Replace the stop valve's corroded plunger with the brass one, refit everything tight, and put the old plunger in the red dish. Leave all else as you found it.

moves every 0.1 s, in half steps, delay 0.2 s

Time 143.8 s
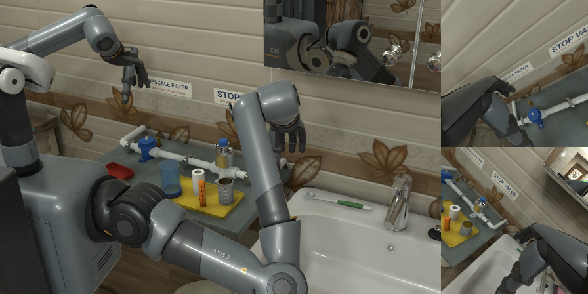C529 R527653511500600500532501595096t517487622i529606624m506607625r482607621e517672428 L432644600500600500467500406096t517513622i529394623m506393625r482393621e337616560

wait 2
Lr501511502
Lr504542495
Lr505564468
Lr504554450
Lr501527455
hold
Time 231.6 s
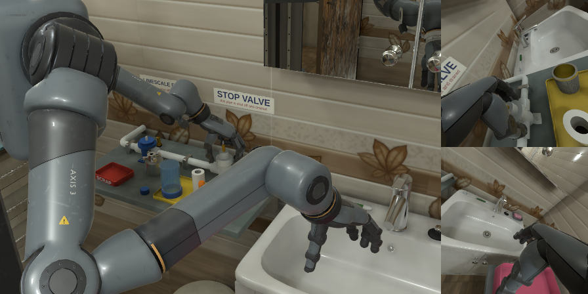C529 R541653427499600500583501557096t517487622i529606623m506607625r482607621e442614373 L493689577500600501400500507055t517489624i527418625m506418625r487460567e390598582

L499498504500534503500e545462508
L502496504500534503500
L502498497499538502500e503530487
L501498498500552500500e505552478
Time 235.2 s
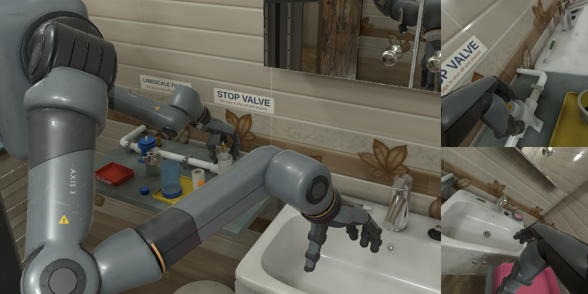C529 R541653427499600500582501557096t517487622i529606623m506607625r482607621e442614373 L493689578500600500419500442039t516481623i526426625m506427624r486457556e386616567

L500500500502394501500e585528432
L500500500500396500500m500512496
L502500501502396501500t504474494i499513497
L501500498502408501500t505475494m500511496
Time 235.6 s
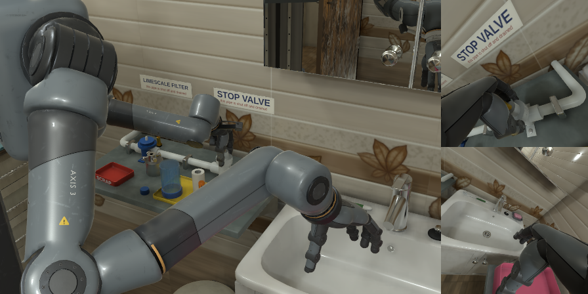C529 R541653427499600500583501556096t517487622i529606623m506607625r482607621e442614373 L492689578500600500485500401038t516481623i526427625m506427624r486457556e399625552

L501500498500448503500t505476495i499511498m500510497
L501500498500484503500t505477495
Lt505478495
Lm500510497
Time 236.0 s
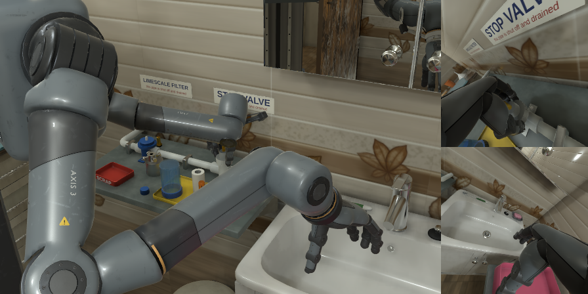C529 R541653427499600500583501556096t517487622i529606623m506607625r482607621e442614373 L493689578500600500545500411038t516482623i526427625m506427624r486457556e416624542

L500500500t503486497i499507498m500506498
L502500501499502502500t500497500i500502500m500501500
L502500501499510502500t499501500i500499500m500499500
L500500500500526500500t499501500i500499500m500498500
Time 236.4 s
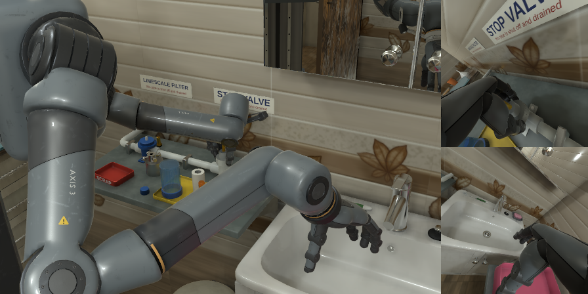C529 R541653427499600500583501556096t517487622i529606623m506607625r482607621e442614373 L492689578500600500546500411039t517482623i526426625m506427625r486457556e417624541

L500500500500546500500t500501500i500498500m500498500e452508528
L500500500499574502500t500502500i500497500m500498500
L498502499499596502500t500506500i501494500m500494500r500501502
L498502499500606500500t500506500i501494500m500494500r500502506e405488565
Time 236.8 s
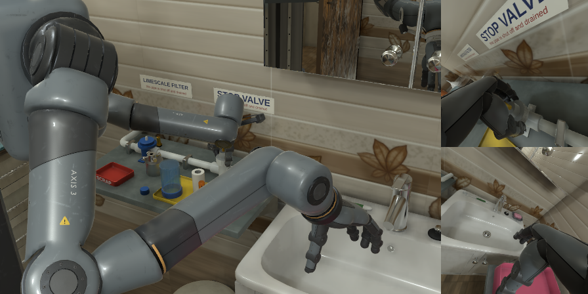C529 R541653427499600500583501557096t517487622i529606623m506607625r482607621e442614373 L493688578500600500528501404043t516484623i526425625m506425625r486457556e411625545

L497502498500608500500t501504500r500502508
L497502498499606502500t501501500r500502507
L498502499499606502500t501499500r500501505e447444573
L500500500497608500500
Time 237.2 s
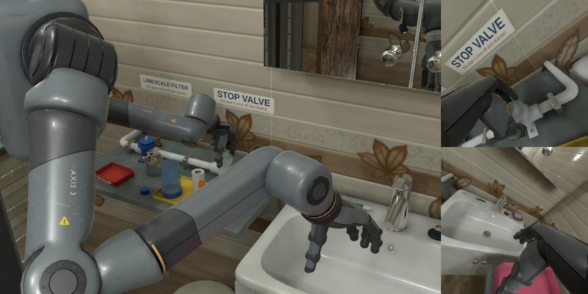C529 R541653427499600500582501557096t517487622i529606623m506607625r482607621e442614373 L493689578500600501453501412055t516490624i527418625m506419625r487459561e392623558

L502498501497602500500
L500498503497588500500
L500498503497576500500
L500498503498566499500
